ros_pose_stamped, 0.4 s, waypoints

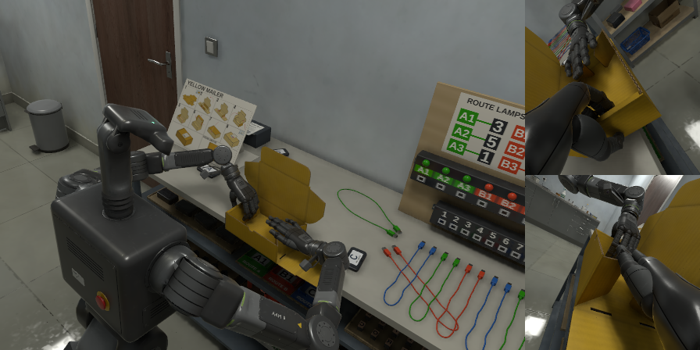R 500 -117 855, -4 58 -82, 20 80 56, 28, tips 49 106 74, 27 144 97, 4 154 102, -17 142 101, -40 123 82. L 520 76 882, 0 -6 -100, 4 100 -6, 23, tips 15 -30 123, 21 -68 125, 4 -68 124, -13 -68 122, -28 -68 109. Base. Camera -365 -675 1805, 67 51 -54, 64 -77 7
right_pose: {position: {x: 0.4995, y: -0.1172, z: 0.8547}, orientation: {x: -0.093, y: -0.949, z: -0.299, w: 0.048}}
right_gripper: {position: 0.0277}
right_thumb: {thumb_x: 0.0485, thumb_y: 0.1059, thumb_z: 0.0736}
right_index: {index_x: 0.0269, index_y: 0.1436, index_z: 0.0968}
right_middle: {middle_x: 0.0045, middle_y: 0.1535, middle_z: 0.1021}
right_ring: {ring_x: -0.0173, ring_y: 0.1419, ring_z: 0.1014}
right_little: {little_x: -0.0403, little_y: 0.1233, little_z: 0.0822}
left_pose: {position: {x: 0.5198, y: 0.0764, z: 0.8816}, orientation: {x: 0.018, y: 0.999, z: -0.030, w: 0.001}}
left_gripper: {position: 0.0229}
left_thumb: {thumb_x: 0.0151, thumb_y: -0.0300, thumb_z: 0.1225}
left_index: {index_x: 0.0211, index_y: -0.0676, index_z: 0.1246}
left_middle: {middle_x: 0.0044, middle_y: -0.0682, middle_z: 0.1244}
left_ring: {ring_x: -0.0127, ring_y: -0.0684, ring_z: 0.1215}
left_little: {little_x: -0.0278, little_y: -0.0681, little_z: 0.1092}
base: {forward: 0.0000, left: 0.0000, turn_left: 0.000}

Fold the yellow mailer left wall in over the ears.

right_pose: {position: {x: 0.4989, y: -0.1181, z: 0.8482}, orientation: {x: -0.092, y: -0.949, z: -0.298, w: 0.048}}
right_gripper: {position: 0.0294}
right_thumb: {thumb_x: 0.0506, thumb_y: 0.1039, thumb_z: 0.0759}
right_index: {index_x: 0.0270, index_y: 0.1437, index_z: 0.0967}
right_middle: {middle_x: 0.0044, middle_y: 0.1535, middle_z: 0.1022}
right_ring: {ring_x: -0.0180, ring_y: 0.1451, ring_z: 0.0972}
right_little: {little_x: -0.0402, little_y: 0.1224, little_z: 0.0832}
left_pose: {position: {x: 0.5200, y: 0.0808, z: 0.8783}, orientation: {x: 0.018, y: 0.999, z: -0.027, w: -0.002}}
left_gripper: {position: 0.0056}
left_thumb: {thumb_x: 0.0160, thumb_y: -0.0419, thumb_z: 0.1195}
left_index: {index_x: 0.0209, index_y: -0.0567, index_z: 0.1218}
left_middle: {middle_x: 0.0043, middle_y: -0.0612, middle_z: 0.1227}
left_ring: {ring_x: -0.0127, ring_y: -0.0653, ring_z: 0.1206}
left_little: {little_x: -0.0278, little_y: -0.0649, little_z: 0.1092}
